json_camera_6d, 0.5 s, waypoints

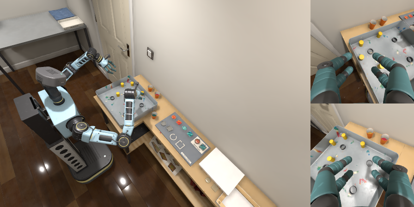R -147 -75 1255, 7 -6 100, 94 34 -5, 44, tips 19 -30 131, 19 30 131, -19 30 131, -19 -30 131. L -371 -300 1404, 60 45 66, 19 72 -66, 44, tips 19 30 131, 19 -30 131, -19 -30 131, -19 30 131. Base. Camera 1174, 8 -60 -79
{"right": {"position": [-0.147, -0.075, 1.255], "rotation": [0.334, -0.939, -0.077, 0.940, 0.338, -0.045], "gripper": 0.044, "thumb": [0.019, -0.030, 0.131], "index": [0.019, 0.030, 0.131], "middle": [-0.019, 0.030, 0.131], "ring": [-0.019, -0.030, 0.131]}, "left": {"position": [-0.371, -0.300, 1.404], "rotation": [0.774, -0.528, -0.350, 0.193, 0.723, -0.663], "gripper": 0.044, "thumb": [0.019, 0.030, 0.131], "index": [0.019, -0.030, 0.131], "middle": [-0.019, -0.030, 0.131], "ring": [-0.019, 0.030, 0.131]}, "base": [0.000, 0.000, 0.000]}

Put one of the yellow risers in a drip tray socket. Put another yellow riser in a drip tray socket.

{"right": {"position": [-0.132, -0.150, 1.363], "rotation": [0.593, -0.792, 0.145, 0.790, 0.537, -0.297], "gripper": 0.045, "thumb": [0.019, -0.030, 0.131], "index": [0.019, 0.031, 0.132], "middle": [-0.019, 0.031, 0.132], "ring": [-0.019, -0.031, 0.132]}, "left": {"position": [-0.260, -0.273, 1.445], "rotation": [0.763, -0.644, 0.050, 0.584, 0.655, -0.480], "gripper": 0.044, "thumb": [0.019, 0.030, 0.131], "index": [0.019, -0.031, 0.131], "middle": [-0.019, -0.031, 0.131], "ring": [-0.019, 0.031, 0.131]}, "base": [0.000, 0.000, 0.000]}
